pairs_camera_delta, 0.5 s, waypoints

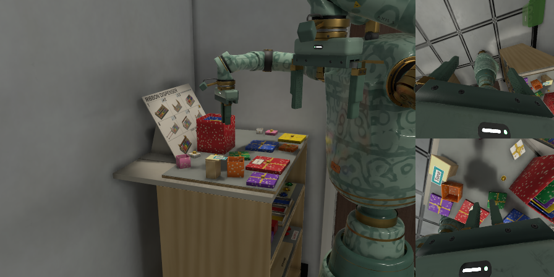R 69 -68 1372, 2 96 29, -35 -27 90, 22. L 211 -58 665, 2 96 27, -60 -20 77, 110. Base. Camera 502, -3 -96 -28

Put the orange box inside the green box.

R: position x=+21 y=+78 z=-88 rotation rx=+0.1 ry=+23.4 rz=+7.0 | L: position x=+0 y=+0 z=+0
